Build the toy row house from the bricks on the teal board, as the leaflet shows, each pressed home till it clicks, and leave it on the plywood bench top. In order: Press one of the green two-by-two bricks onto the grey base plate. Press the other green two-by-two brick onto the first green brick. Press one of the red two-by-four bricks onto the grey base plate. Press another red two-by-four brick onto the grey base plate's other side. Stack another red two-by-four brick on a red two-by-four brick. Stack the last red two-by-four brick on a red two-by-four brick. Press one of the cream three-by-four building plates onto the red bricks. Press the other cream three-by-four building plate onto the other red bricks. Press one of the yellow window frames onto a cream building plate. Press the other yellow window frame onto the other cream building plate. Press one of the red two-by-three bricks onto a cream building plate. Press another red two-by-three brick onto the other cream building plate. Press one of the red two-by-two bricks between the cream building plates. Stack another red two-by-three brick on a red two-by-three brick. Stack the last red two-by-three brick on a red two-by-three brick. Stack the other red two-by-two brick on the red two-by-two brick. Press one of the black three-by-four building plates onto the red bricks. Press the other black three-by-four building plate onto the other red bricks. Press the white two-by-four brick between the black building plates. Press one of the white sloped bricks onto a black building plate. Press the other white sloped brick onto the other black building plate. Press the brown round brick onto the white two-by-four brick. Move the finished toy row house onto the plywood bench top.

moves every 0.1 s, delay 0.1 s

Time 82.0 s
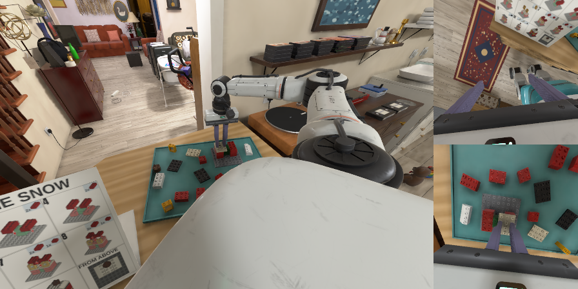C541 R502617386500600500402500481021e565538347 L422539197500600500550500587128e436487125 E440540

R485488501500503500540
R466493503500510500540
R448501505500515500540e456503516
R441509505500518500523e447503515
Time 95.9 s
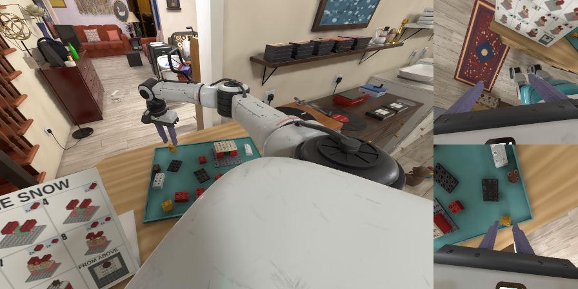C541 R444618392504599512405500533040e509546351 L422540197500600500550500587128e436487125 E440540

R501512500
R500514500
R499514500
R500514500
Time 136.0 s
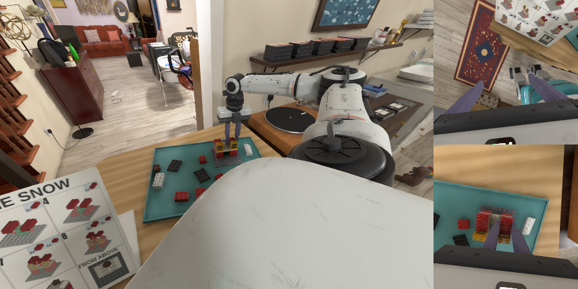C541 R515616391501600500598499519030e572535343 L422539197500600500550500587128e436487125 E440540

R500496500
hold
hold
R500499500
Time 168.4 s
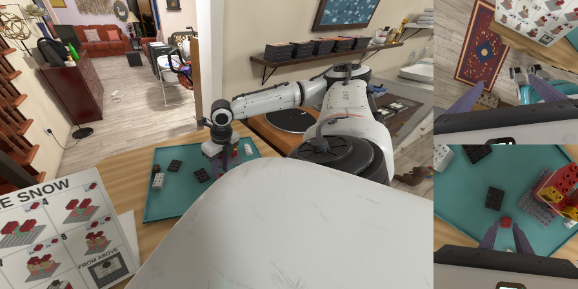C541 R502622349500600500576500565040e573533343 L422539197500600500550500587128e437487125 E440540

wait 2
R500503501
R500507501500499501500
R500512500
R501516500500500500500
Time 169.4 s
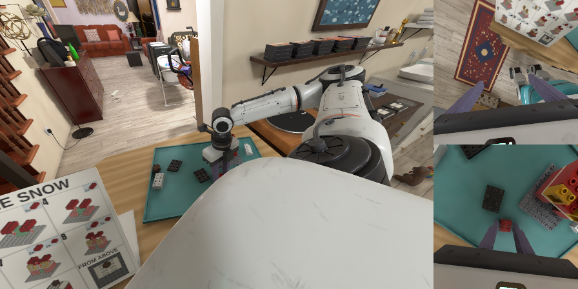C541 R502628349500600500576500565040e572534343 L422539197500600500550500587128e437487125 E440540

R500500500500500500480
hold
hold
hold
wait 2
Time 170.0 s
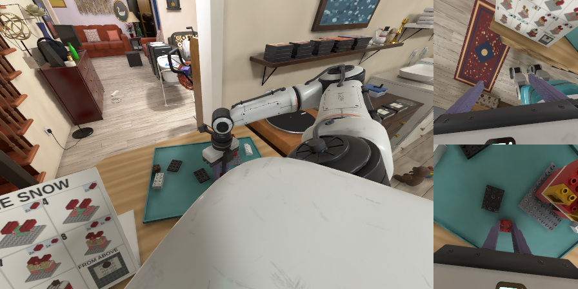C541 R502628349500600500576500565030e572534343 L422539197500600500550500587128e436487125 E440540

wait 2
R500493501
R501485504500498500500
R503476514500489500500
R505469524500479500500
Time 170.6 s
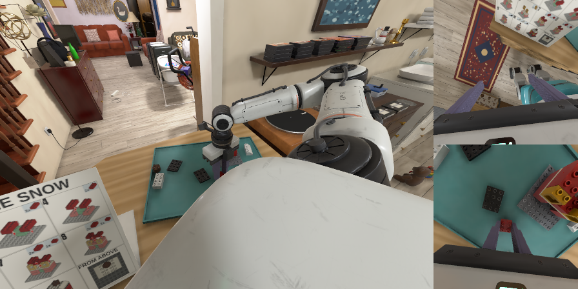C541 R502624350500600500573500568030e574533342 L422539197500600500550500587128e437487125 E440540

R506465529500470500500e508499495
R506464532500464499500
R507465535500461499500
R507470537500460499500
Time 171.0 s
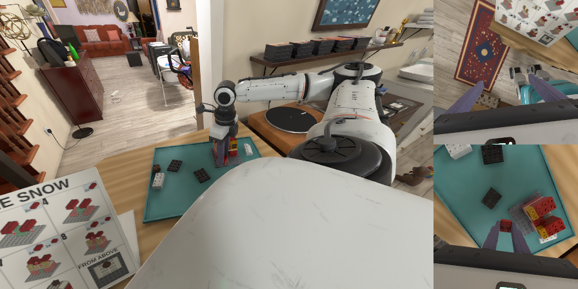C541 R505606366500600499527501596030e576532341 L422539197500600500550500587128e437487125 E440540

R508481540501464500500
R508494540501470500500
R506504530501480500500
R503509516501490500500
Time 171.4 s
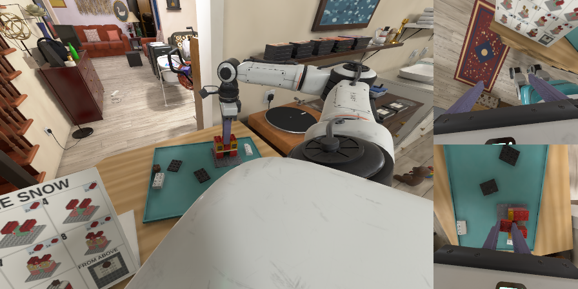C541 R508602380500600499485501599030e573534343 L422539197500600500550500587128e436487125 E440540

R501508506
R500505501501499500500
R500503500
hold
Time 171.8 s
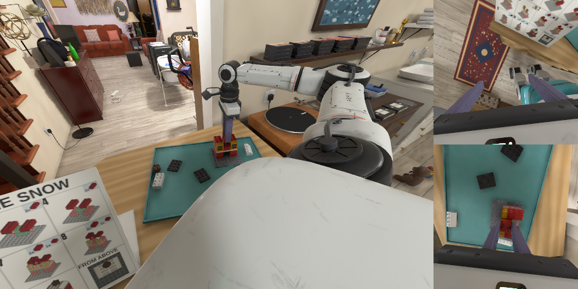C541 R508604383500600500480500598030e572534343 L422539197500600500550500587128e437487125 E440540

hold
hold
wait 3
R500501500501500493500
R500501500502500488500
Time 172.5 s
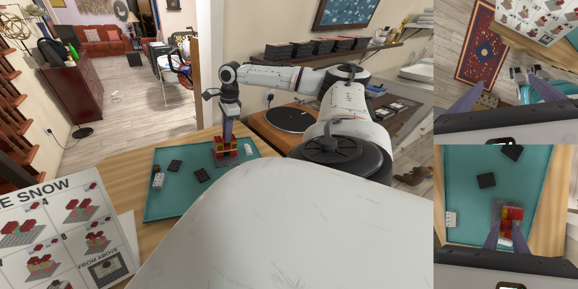C541 R509605383503600501480500598030e571535344 L422539197500600500550500587128e436487125 E440540

R500502500502500491500
R500503500
R499503500
R498502500
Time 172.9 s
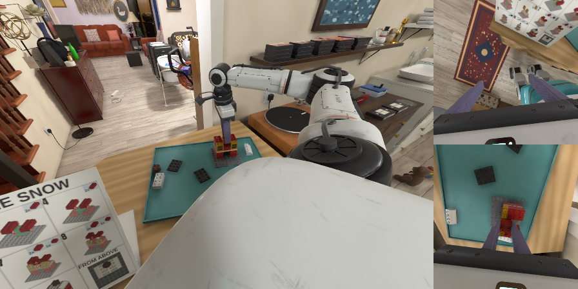C541 R508606383511599502480500598030e567537346 L422539197500600500550500587128e436487125 E440540

R498502500499499502500
R499503500499500503500
R500505500499500506500
R501506500499500508500
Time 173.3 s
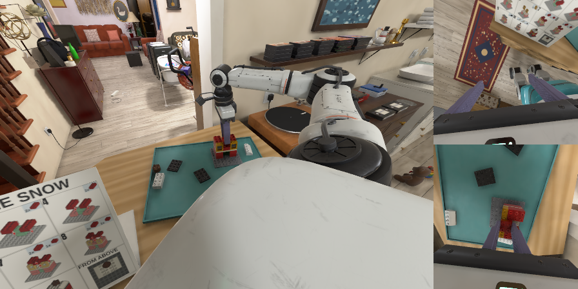C541 R508607383506600501479500598030e569536345 L422539197500600500550500587128e437487125 E440540

R501506500499500506500
R501505500499500503500
R500504500
R500504500
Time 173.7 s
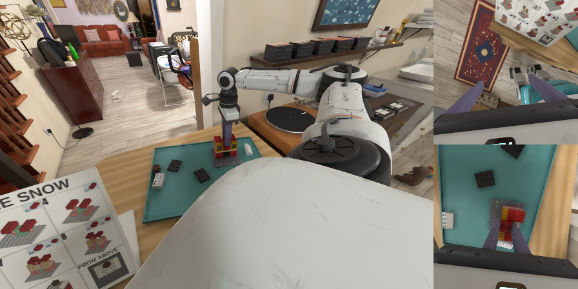C541 R508609383500600500479500598030e572534344 L422539197500600500550500587128e437487125 E440540

R500506500
R500508500
R500510500
R500509500
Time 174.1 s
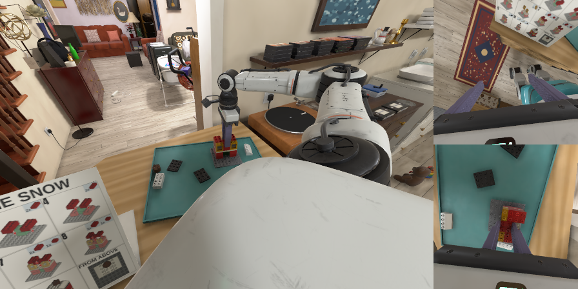C541 R508611383500600500479500598030e571535344 L422540197500600500550500587128e436487125 E440540

hold
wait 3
R500505500
R500501500
R500498500
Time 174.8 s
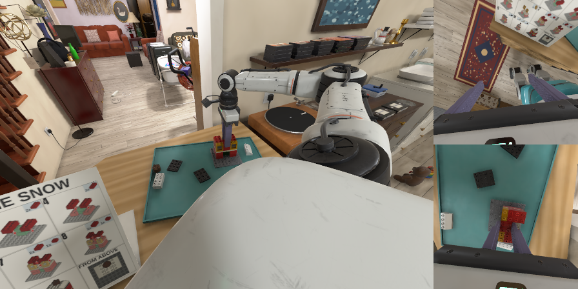C541 R508611383500600500479500598030e572534344 L422539197500600500550500587128e436487125 E440540

R500496500
hold
hold
R500498500
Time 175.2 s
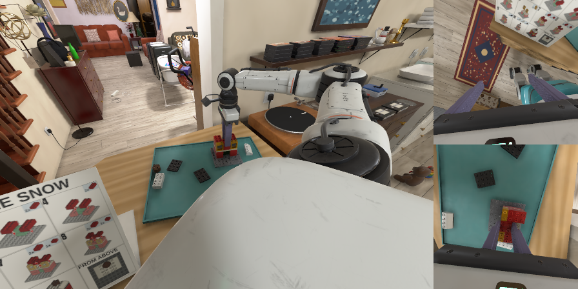C541 R508610383501600500479500598030e572535344 L422539197500600500550500587128e437487125 E440540

hold
hold
hold
R500502500
R500504500500500500510
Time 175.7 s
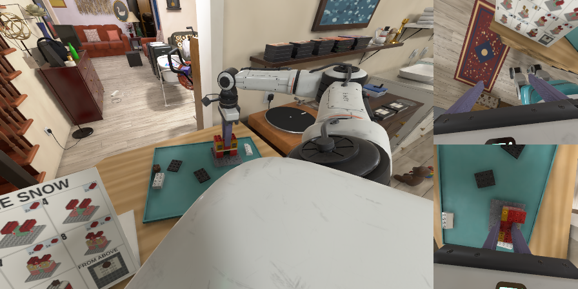C541 R508610383500600500479500598030e572534344 L422539197500600500550500587128e437487125 E440540

R500503500500500500506
hold
hold
R500498500
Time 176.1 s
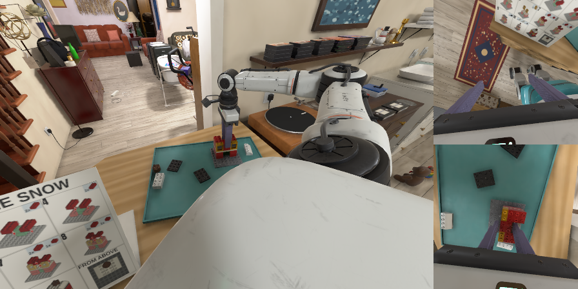C541 R508611383500600500479500598040e572535344 L422539197500600500550500587128e437487125 E440540

R500492500
R499484499
R495477494
R489476487500498500535
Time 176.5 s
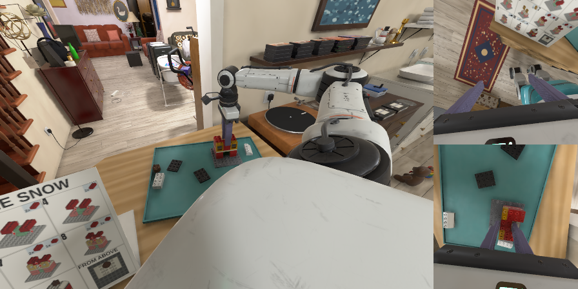C541 R508606382500600500479500598036e572534343 L422539197500600500550500587128e436487125 E440540

R478490476500494500500
R468507465500491500500
R464520460500488500500
R464526461500486500500
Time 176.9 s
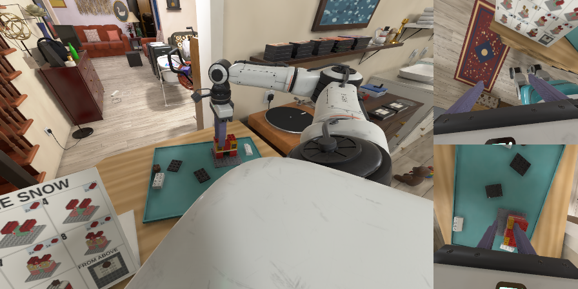C541 R497604370500600500469500595066e567537346 L422539197500600500550500587128e437487125 E440540

R468531464499487500500
R473533469499488500500
R480527478500490501500
R488517487500494501500
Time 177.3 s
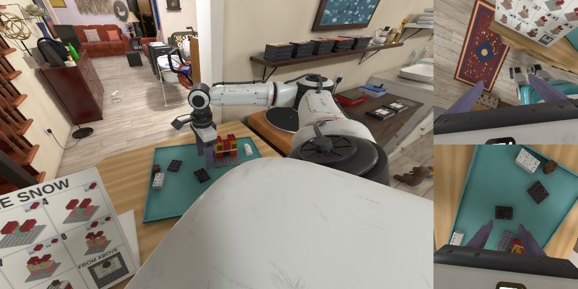C541 R484617356501600500451500587071e557544350 L422539197500600500550500587128e437487125 E440540

R495510494500497500500
R499507498
hold
hold
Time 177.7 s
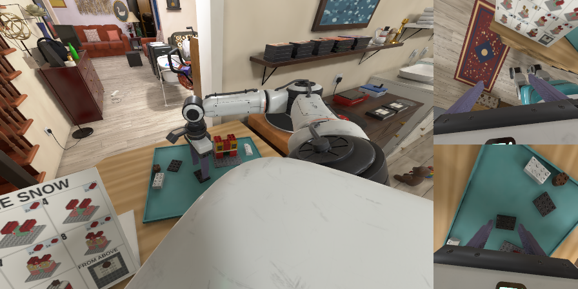C541 R482621353501600500448500585071e556545350 L422539197500600500550500587128e437487125 E440540

hold
hold
hold
R500510501499500501500e500499500
R500519501e500500500
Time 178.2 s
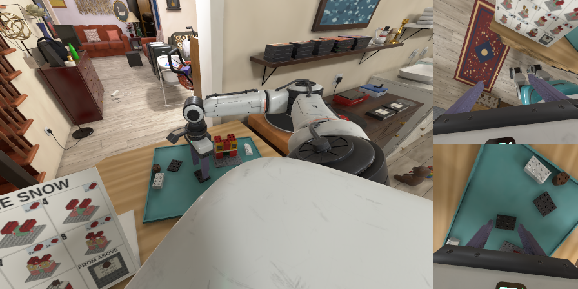C541 R482622353500600500448500585071e556545350 L422539197500600500550500587128e437487125 E440540

R500518501e498503500
R500515499e499503500
R500510500e500502500
R500505500e500501500
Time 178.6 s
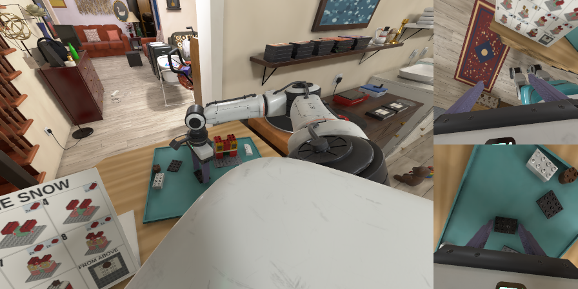C541 R482630354500600499448500585071e556547350 L422540197500600500550500587128e436488125 E440540

Re500501500
R500500500
R500500500500500500481
hold
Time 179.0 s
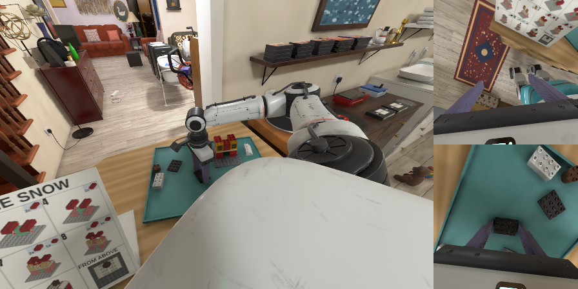C541 R482630354500600500448500585071e556547350 L422539197500600500550500587128e436487125 E440540

hold
hold
hold
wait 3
R501493501
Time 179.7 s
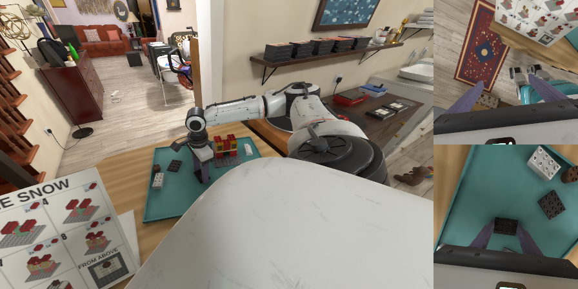C541 R482630354500600500448500585063e556547350 L422539197500600500550500587128e437487125 E440540

R502484504500501500500
R506473511500504500500
R511465518500506500500
R514459524500509499500
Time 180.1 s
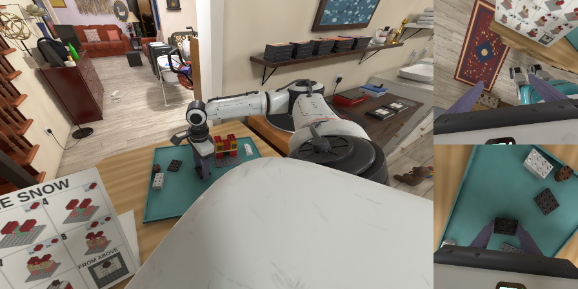C541 R484621357499600500451500587063e559543350 L422539197500600500550500587128e437487125 E440540

R517458527500511499500
R520465532500512500500
R523476538500513500500
R525488541500512499500
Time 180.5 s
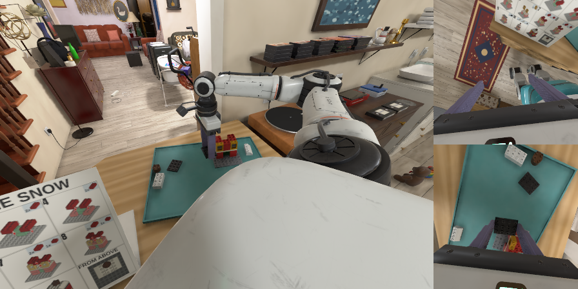C541 R492605370499600500467500594063e565538348 L422539197500600500550500587128e437487125 E440540

R523497540501510499500
R517503529501507500500
R510506516
R504506507501501499500
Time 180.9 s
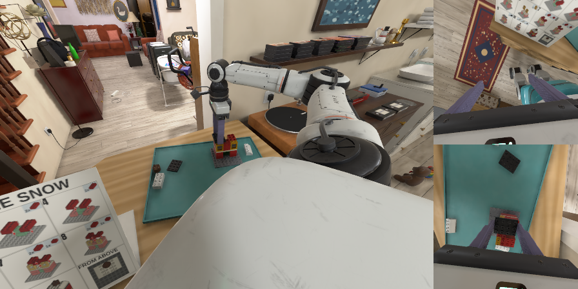C541 R501604384499600499479501598063e566538347 L422539197500600500550500587128e436487125 E440540

R501504502
R500503500
hold
hold
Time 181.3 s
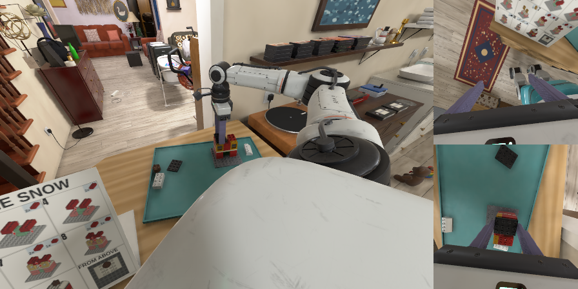C541 R501606385500600500480500598063e566538347 L422539197500600500550500587128e437487125 E440540

hold
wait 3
R499501500500500501500
hold
R499501500
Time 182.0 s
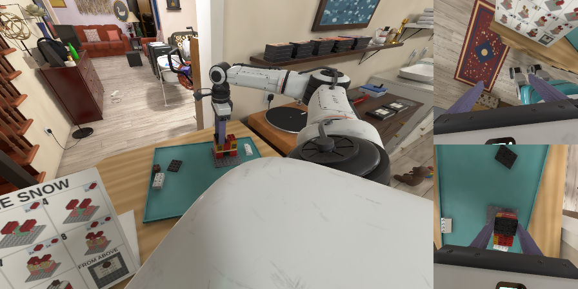C541 R501606386500600500480500598063e566538347 L422539197500600500550500587128e437487125 E440540

R499502500
R500503500
R500504500
R500507500
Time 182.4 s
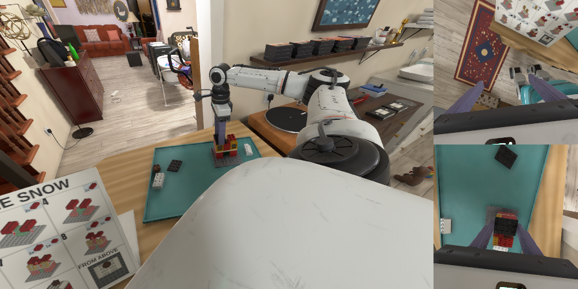C541 R501607386500600500480500598063e566538347 L422539197500600500550500587128e436487125 E440540

R500510500499500500500
R500513500
R500515499
hold
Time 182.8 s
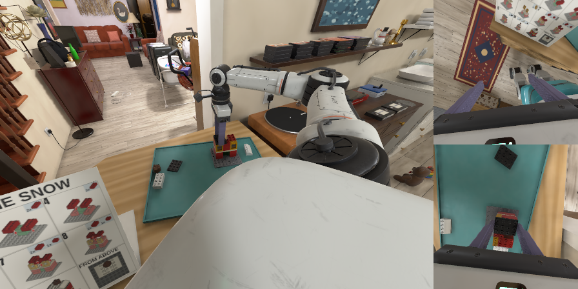C541 R501608386499600500480500598063e565538348 L422540197500600500550500587128e436488125 E440540

R500512499501500500500
hold
R500511500499500500500
R500506500
